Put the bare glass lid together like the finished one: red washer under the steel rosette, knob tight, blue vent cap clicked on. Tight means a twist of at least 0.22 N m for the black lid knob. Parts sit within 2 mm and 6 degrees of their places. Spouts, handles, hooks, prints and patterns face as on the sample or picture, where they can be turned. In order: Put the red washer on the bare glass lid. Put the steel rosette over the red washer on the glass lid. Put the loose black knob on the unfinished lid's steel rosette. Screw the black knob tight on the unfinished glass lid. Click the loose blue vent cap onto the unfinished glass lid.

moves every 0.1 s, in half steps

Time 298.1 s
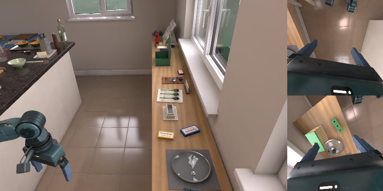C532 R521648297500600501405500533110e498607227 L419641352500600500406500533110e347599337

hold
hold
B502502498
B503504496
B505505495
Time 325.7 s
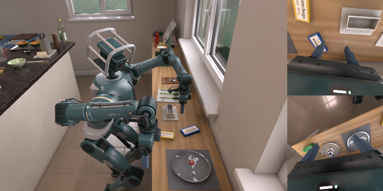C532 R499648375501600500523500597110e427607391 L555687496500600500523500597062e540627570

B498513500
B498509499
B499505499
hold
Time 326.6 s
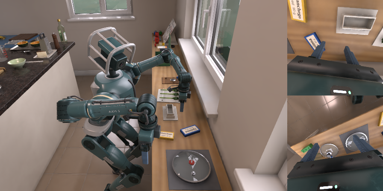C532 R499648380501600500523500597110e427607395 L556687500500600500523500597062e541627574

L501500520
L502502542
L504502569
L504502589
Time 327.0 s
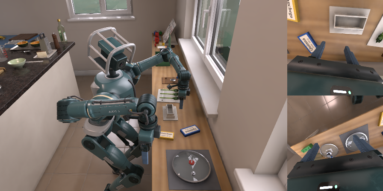C532 R499648380501600500523500597110e427607395 L556687510500600500523500597062e540628581

L503502603e474506595
L504502607e466508596
L505502609e461514595
L506504610e455518592
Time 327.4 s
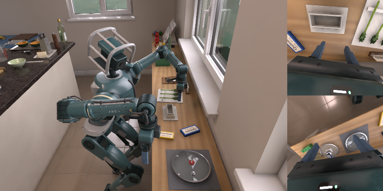C532 R499648380501600500523500597110e427607395 L557688533501600499523501597062e533630602

L503504610
L503504610
L505502609
L505502609
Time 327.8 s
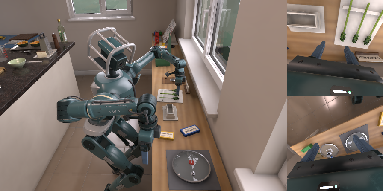C532 R499648380501600500523500597110e427607395 L558689556501600499523501597062e522636619

L505502609
L505504609501500502500
L505504609e439528549
L505502609e441528542
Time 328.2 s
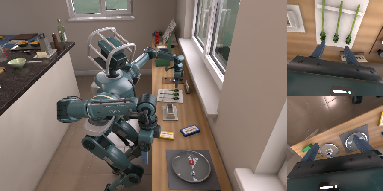C532 R499648380501600500523500597110e427607395 L559689579500600499523501597062e509643632

L505502609e443528535
L505504609
L505502609
L506502610
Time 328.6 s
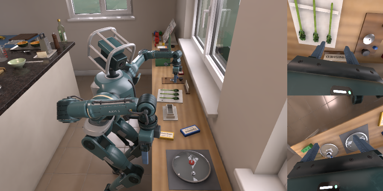C532 R499648380501600500523500597110e427607395 L560690602500600499523501597062e498649638

L505504609
L505504609
L505504609
L505508606
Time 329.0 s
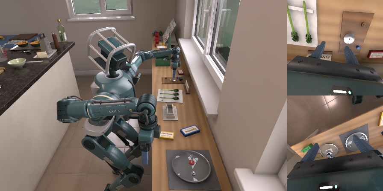C532 R499648380501600500523500597110e427607395 L561691625500600499523501597062e491653641

L505528593
L503548574
L502556544
L501548517
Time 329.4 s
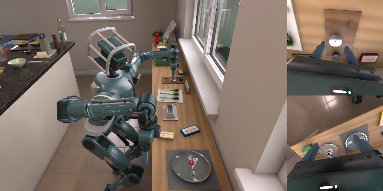C532 R499648380501600500523500597110e427607395 L562699637500600499523501597062e488655642

L501528502
hold
hold
hold
L500512500
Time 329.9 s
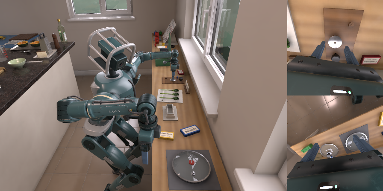C532 R499648380501600500523500597110e427607395 L562702638500600500523500597062e488655642

L497526500
L497532500
L497530500
L500524500
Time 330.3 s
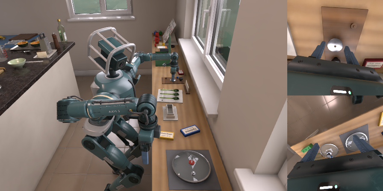C532 R499648380501600500523500597110e427607395 L561709638500600500523500597062e487656642

L498516501
L500508500
L500506500
hold
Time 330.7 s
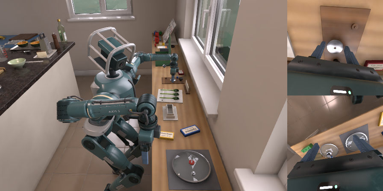C532 R499648380501600500523500597110e427607395 L562711638500600500523500597062e487656642

hold
L500500500500500500473
hold
hold
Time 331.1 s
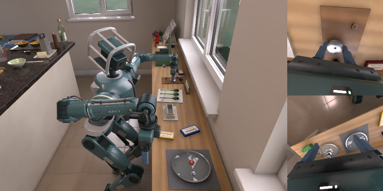C532 R499648380501600500523500597110e427607395 L562711638500600500523500597049e487656642

hold
hold
hold
L500484500
L500464500
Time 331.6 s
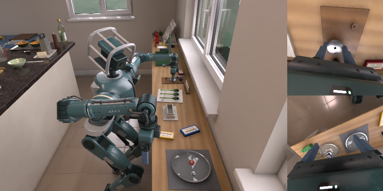C532 R499648380501600500523500597110e427607395 L562709638500600500523500597048e487656642

L499440498
L499424496
L501414482
L501418463
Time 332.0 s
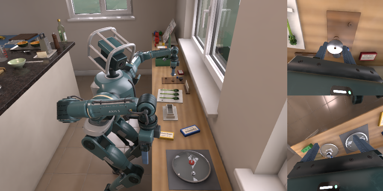C532 R499648380501600500523500597110e427607395 L561693635500600500523500597048e488655642

L500442442
L497472428
L497492436
L499498450
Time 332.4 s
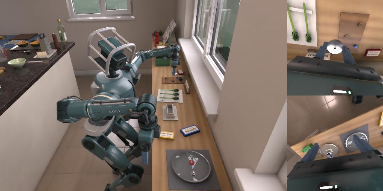C532 R499648380501600500523500597110e427607395 L561687622500600500523500597048e491653641

L500500474
L501500492500500500500
L500500500
hold
hold
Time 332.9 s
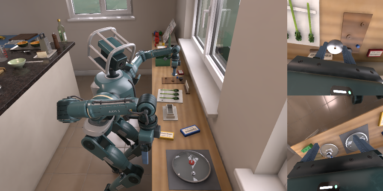C532 R499648380501600500523500597110e427607395 L561687620500600500523500597048e492653640

B500498500
B501494500
B502489500
B503485500
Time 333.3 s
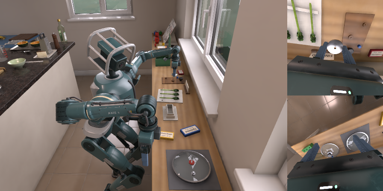C532 R499648377501600500523500597110e427607393 L561687617500600500523500597048e492653638

B504481500
B504478501
B505474501
B505471501
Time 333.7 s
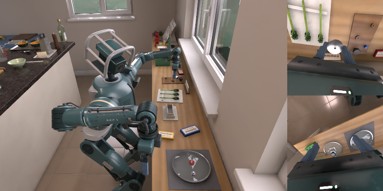C532 R499648369501600500523500597110e427607384 L560687609500600500523500597048e491653629

B506468500
B507465500
B507463500
B507462501
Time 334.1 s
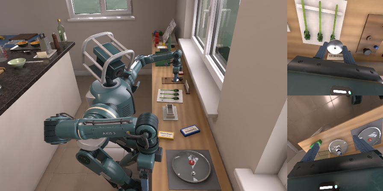C532 R499648352501600500523500597110e426607369 L559687593500600500523500597048e490653615

B507461501
B508461501
B508461501
B507461501
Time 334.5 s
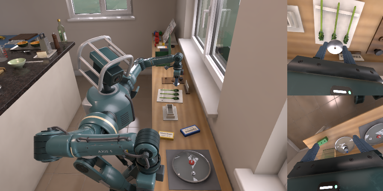C532 R499648335501600500522500597110e426607353 L559687576500600500522500597048e489653598

B507461500
B507463500
B507465500
B506467501
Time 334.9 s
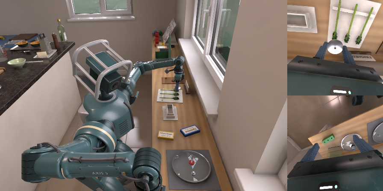C532 R498648320501600500522500597110e425607337 L558687561500600500522500597048e489653582

B505470501
B505473501
B505477500
B504480500
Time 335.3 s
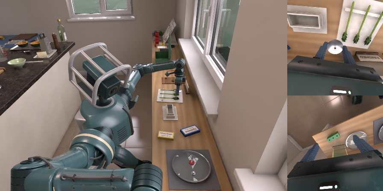C532 R498649309501600500522500598110e425607325 L557687550500600500522500598048e488653571

B503484500
B502489500
B501493500
hold
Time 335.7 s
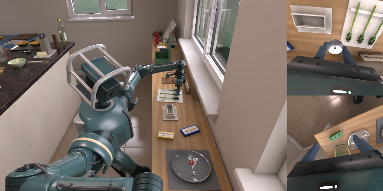C532 R498648304501600500522500598110e425607320 L557687545500600500522500598048e488653565

hold
hold
hold
hold
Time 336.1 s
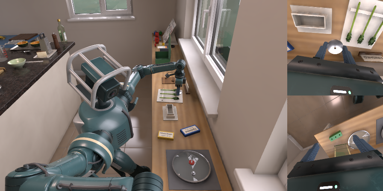C532 R498648304501600500522500598110e425607319 L557687546500600500522500598048e488653565

L499500480
L499500454
L499500424500498500500
L497500403
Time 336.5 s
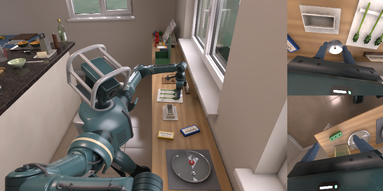C532 R498648304501600500522500598110e425607319 L557687534500600501521499598048e490652564

L496500388
L496500386
L496500383
L496500383498498501500e559470465
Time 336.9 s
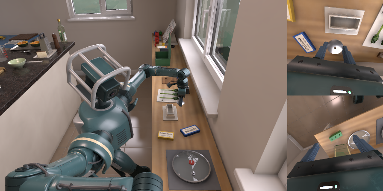C532 R498648304501600500522500598110e425607319 L556687513500600501521499598048e500648560

L496500383
L497498384499498498500
L497500384
L497500384
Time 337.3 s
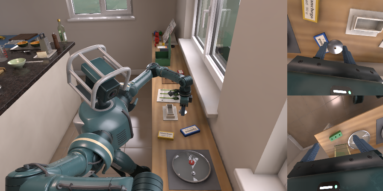C532 R498648304501600500522500598110e425608319 L555687486500600501520499598048e514642550

L496500383
L496500383500498500500e564474423
L497500384e559474417
L497500384e554478411
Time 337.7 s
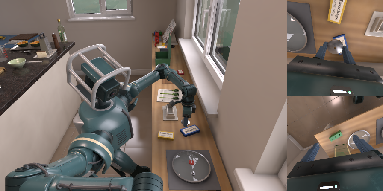C532 R498648304501600500522500598110e425607319 L554687461500600501519499598048e527637534

L497500384497498500500e549486407
L497500384e542486402
L496500386e536488397
L495500384e529492392
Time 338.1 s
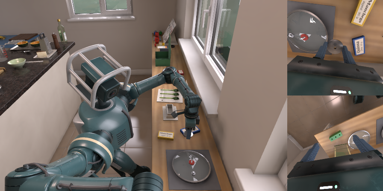C532 R498648304501600500522500598110e425607319 L553687437500600500518500598048e537634513

L496500383500498500500e521494391
L497502384e513494388
L498514392
L498528404499500498500
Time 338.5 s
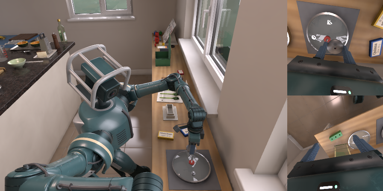C532 R498648304501600500522500598110e425607319 L553688416499600501517499599048e540633490

L500540439
L500542474
L501530494
hold
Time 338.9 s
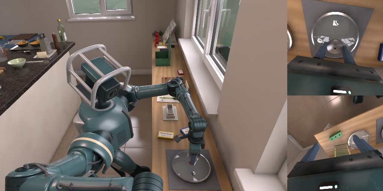C532 R498648304501600500522500598110e425607319 L553696408500600500517500599048e540638482

hold
hold
L501500502
hold
L501500502
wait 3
L500502500
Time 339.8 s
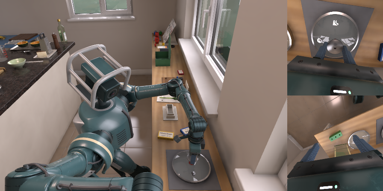C532 R498648304501600500522500598110e425607319 L553696408500600500517500599048e540638482

L501506502
L501510502
L500512500
L500512500
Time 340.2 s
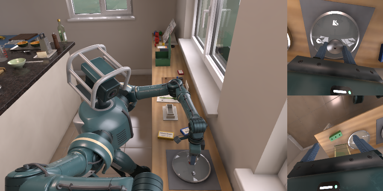C532 R498648304501600500522500598110e425607319 L553697408500600500517500599048e540639482

L500512500
L500510500
L500510500
L498512501
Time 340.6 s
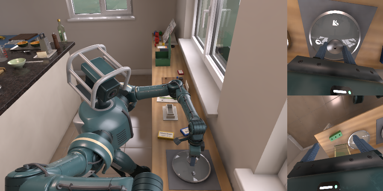C532 R498648304501600500522500598110e425607319 L553700408500600500517500599048e541640482

L498512501
L500512500
L500510500
L500508500500500500510
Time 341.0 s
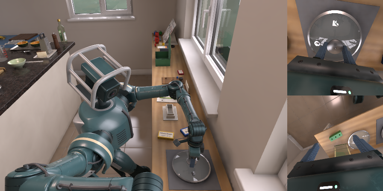C532 R498648304501600500522500598110e425607319 L553702408500600500517500599048e541641482

L500504500500500500509
hold
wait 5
L499500498
hold
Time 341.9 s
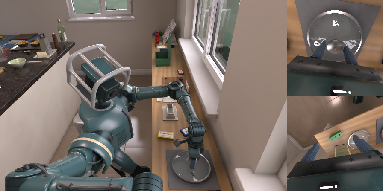C532 R498648304501600500522500598110e425607319 L553703408500600500517500599057e541642482

hold
hold
L500482500
L501460502e495474504
L503436513e494464515
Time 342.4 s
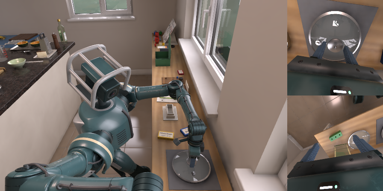C532 R498648304501600500522500598110e425607319 L553699408500600500517500599057e541639482

L502428529e494462528
L505442555e496470552
L509464575500500500493
L509486572
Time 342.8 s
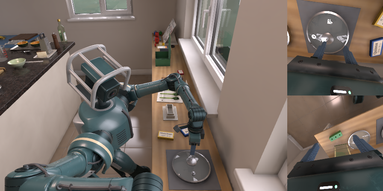C532 R498649304501600500522500598110e425607319 L554687418500600500517500599051e540633492

L506496552
L503500526
hold
hold
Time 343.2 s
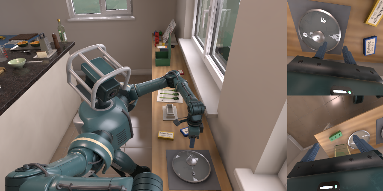C532 R498648304501600500522500598110e425607319 L555687425500600500517500599050e539634499

hold
B500501500
B499504500
B498508500
B498513500
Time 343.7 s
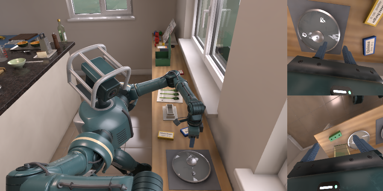C532 R498649306501600500522500598110e425607321 L554687427500600500517500599050e539634500

B497517499
B496521499
B496525499
B495529500
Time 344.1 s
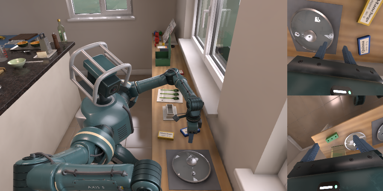C532 R498648314501600500522500597110e425607329 L555687435500600500517500598050e540634508

B495531500
B494534499
B494536499
B493538499
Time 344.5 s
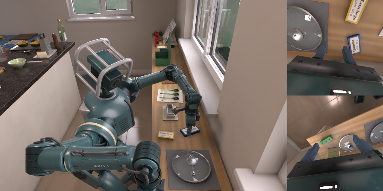C532 R498649328501600500523500597110e426607344 L556687449500600500517500598050e541634523

B493538499
B493539499
B493539499
B493539499
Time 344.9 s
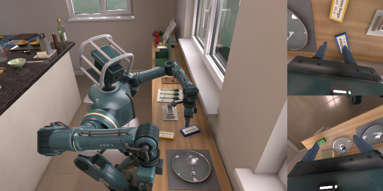C532 R499648345501600500523500597110e426607360 L556687465500600500518500598050e542634539

B493539499
L500500500 B493537499
B494535499
B494533499
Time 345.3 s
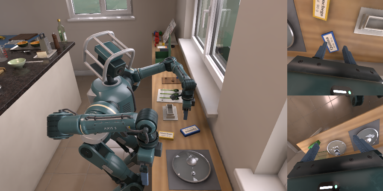C532 R499648361501600500523500597110e426607376 L557687481500600500518500598050e543634554

B495530499
B495527500
B496523500
B496520500
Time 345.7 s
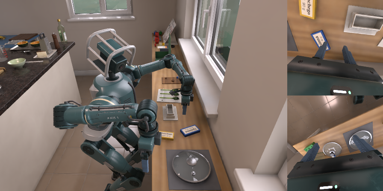C532 R499648372501600500523500597110e427607388 L558687493500600500518500598050e543634566

B497516499
B498512499
B499507500
hold
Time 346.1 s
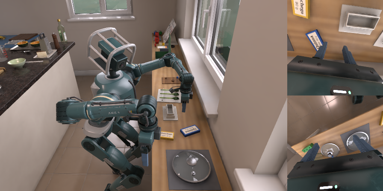C532 R500648378501600500523500597110e427607393 L558687498500600500518500598050e544634571

hold
L500500503
L503500520500498500500
L506502543
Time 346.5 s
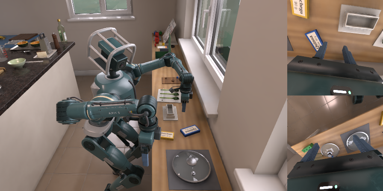C532 R500648378501600500523500597110e427607393 L558687498500600500518500598050e543634573

L510502571500496500500
L514502591
L517502604500496500500
L516504610e468508595
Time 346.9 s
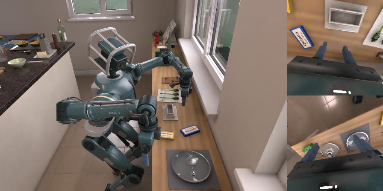C532 R500648378501600500523500597110e427607393 L561687517500600500515500599050e540636589

L514504611501496502500e463508588
L516502610e459512584
L516502610500498500500e454514580
L517502612500496500500
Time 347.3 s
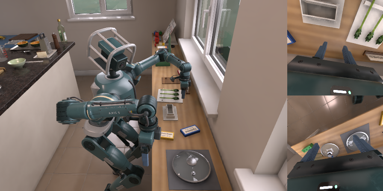C532 R500648378501600500523500597110e427607393 L564688540500600499513501599050e532638608

L516504613
L517504612501496502500
L516504610
L516502610502496499500
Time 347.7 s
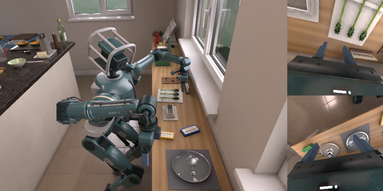C532 R500648378501600500523500597110e427607393 L568689561500600499511501599050e521643621

L516502610
L517504612502496499500
L517504612e460512530
L517504612501496502500e463508524
